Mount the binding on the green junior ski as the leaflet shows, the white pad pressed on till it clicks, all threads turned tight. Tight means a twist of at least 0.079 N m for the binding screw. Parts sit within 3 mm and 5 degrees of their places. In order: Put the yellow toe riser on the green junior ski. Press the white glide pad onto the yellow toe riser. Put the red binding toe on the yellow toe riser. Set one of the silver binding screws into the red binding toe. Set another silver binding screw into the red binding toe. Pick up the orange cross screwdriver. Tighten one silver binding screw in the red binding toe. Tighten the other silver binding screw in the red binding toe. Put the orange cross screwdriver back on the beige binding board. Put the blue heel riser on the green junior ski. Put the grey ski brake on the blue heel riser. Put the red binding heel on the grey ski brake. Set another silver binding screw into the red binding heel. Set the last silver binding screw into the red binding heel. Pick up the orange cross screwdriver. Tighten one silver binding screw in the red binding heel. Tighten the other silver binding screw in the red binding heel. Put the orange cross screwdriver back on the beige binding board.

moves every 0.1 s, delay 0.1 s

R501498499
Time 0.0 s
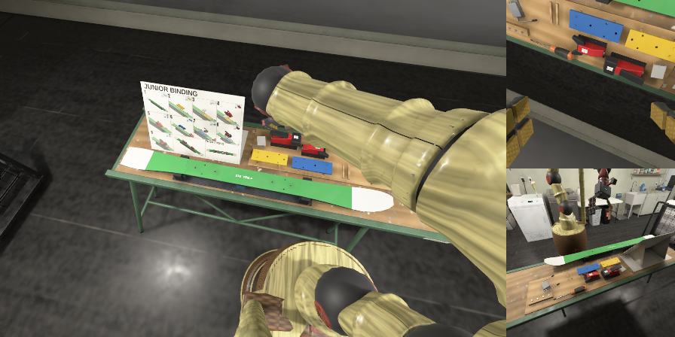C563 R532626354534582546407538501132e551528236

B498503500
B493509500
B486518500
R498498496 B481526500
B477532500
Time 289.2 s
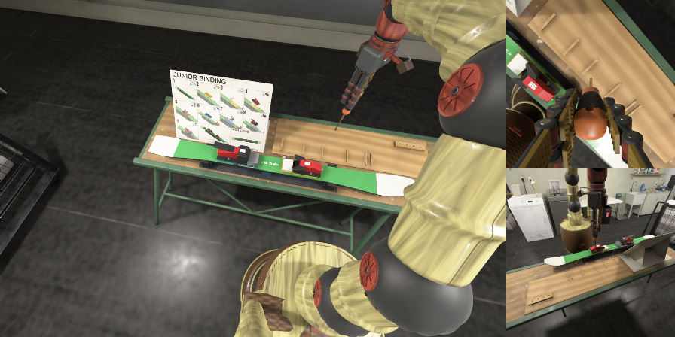C563 R583632384499600499578501562031e559537285

R554509509501488499500
R554510509501488499500
R553511510501489499500
R552513510501489499500
R552514509501488499500
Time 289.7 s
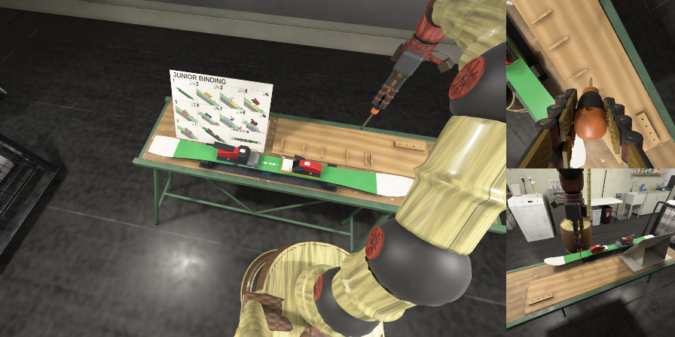C563 R611638389499600500563501578031e571544295

R552515509501488499500
R551516509501488499500
R550519509501488499500
R549522509501488499500
R547524509501488499500
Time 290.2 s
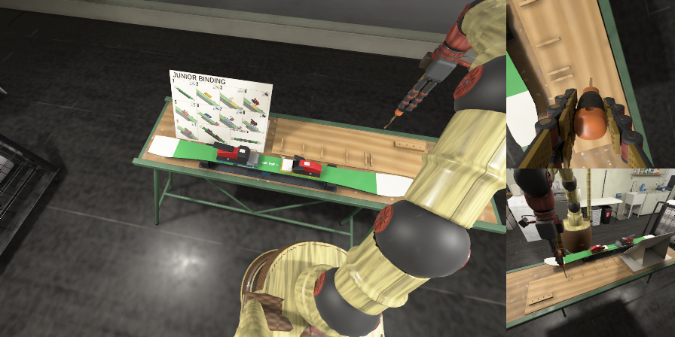C563 R639647394499600500544501590031e587557305

R545525509501488499500
R542526508501489499500
R537527507501490499500
R523528504501493499500
R509526502501497499507
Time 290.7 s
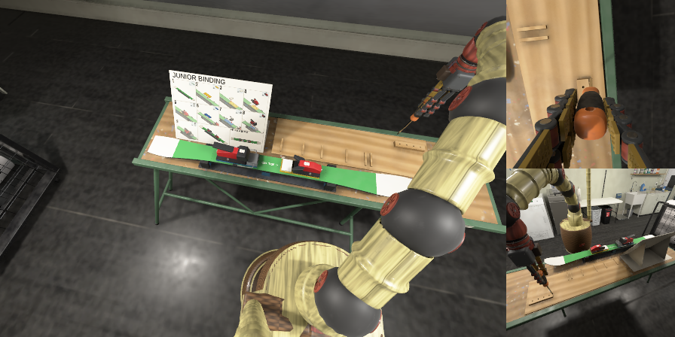C563 R663661398499600500524500597031e602575314

R500519500
R497512499
R498507499
R499505500
R499502500
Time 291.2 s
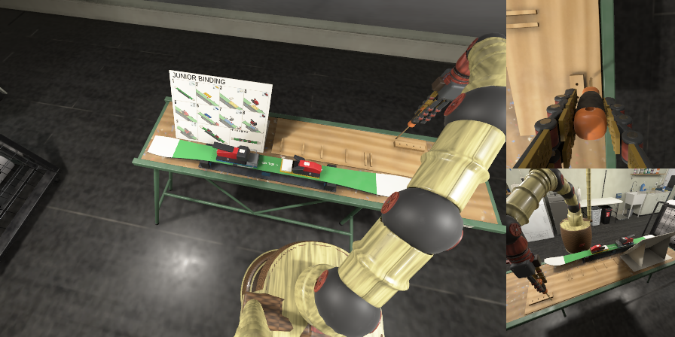C563 R666671399500600501521499598031e604579315

R497499499
R490499500
R482499502
R473502504
R468504505
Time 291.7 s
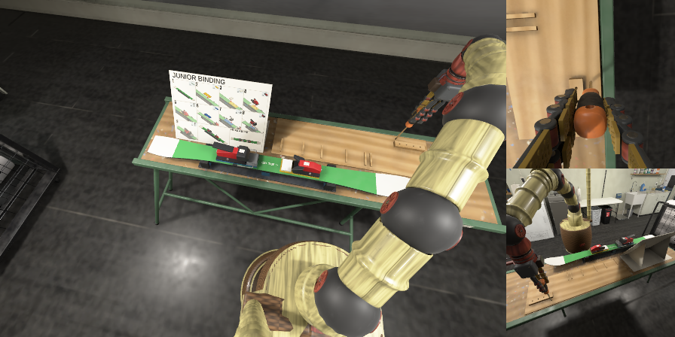C563 R664672400500600501521499598032e602578316

R466508505
R467510505
R469512505
R470514505
R471517505500499500500
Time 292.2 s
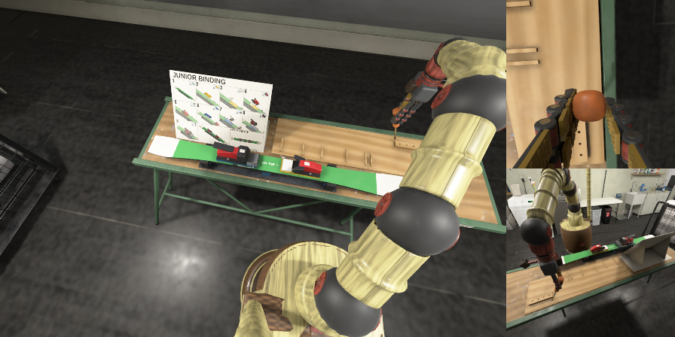C563 R646677403500600501521499598032e594574317

R473519504
R475522504
R477524503
R480527502
R483528502
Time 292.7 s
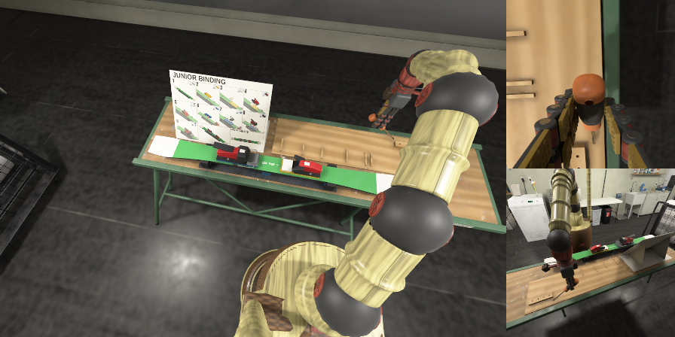C563 R633689406500600500520500598032e589576320

R487529502
R490530501
R494525500
R497517499
R499507499
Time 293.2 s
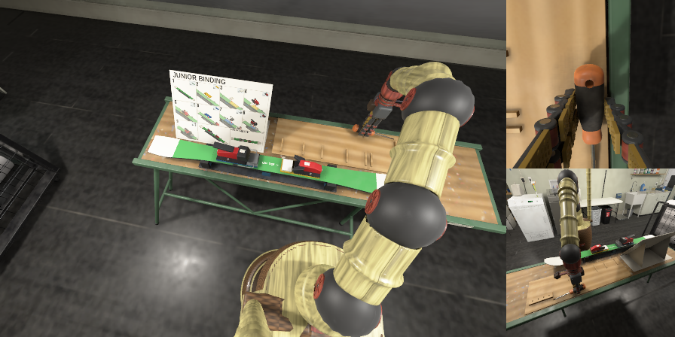C563 R627705407500600500520500598032e588583324

hold
hold
hold
hold
R498498499
R497498499
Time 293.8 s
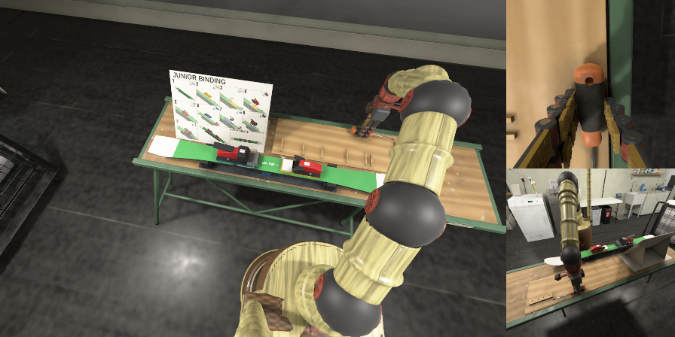C563 R627708407500600500520500598031e588584325

hold
hold
hold
R499498499500500500511
hold
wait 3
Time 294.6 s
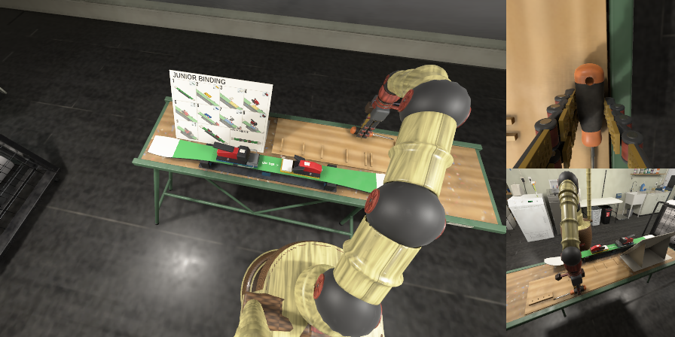C563 R626708407500600500520500598033e588584325

hold
hold
hold
R499490499
R499481499
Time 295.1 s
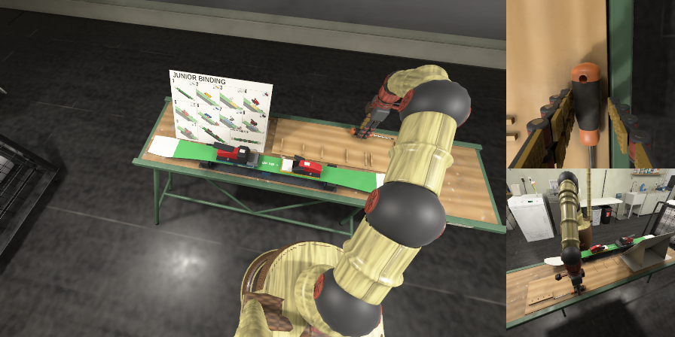C563 R626708407500600500520500598042e588584325

R499469499
R498461498
R497452496
R495449492501500500538e494473489
R492451484506500497500
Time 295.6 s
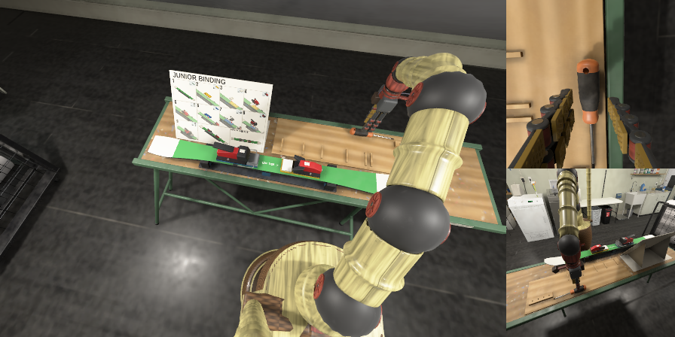C563 R626695407500600501520499598042e586575320

R488455475512500494500
R483462466516500493500
R482464464517500492500
R484469465515500493500
R486474471512500494500
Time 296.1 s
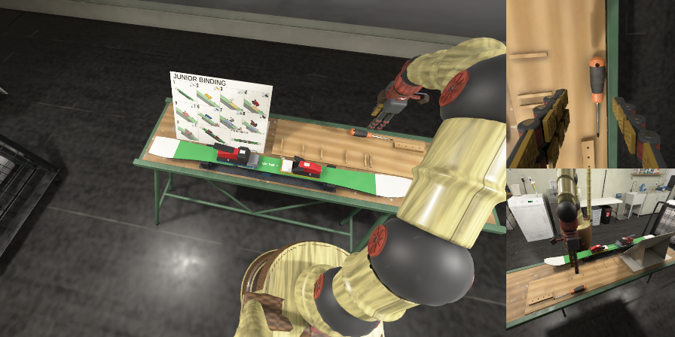C563 R620671394511597523519475595058e574550296

R490482479509500496500
R493489487505500497500
R497494494502500499500
hold
R500498498
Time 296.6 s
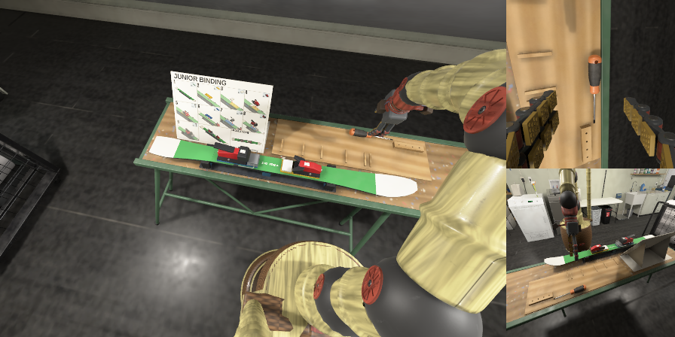C563 R615663385518591538517459590080e566541280

hold
hold
hold
hold
R500499499
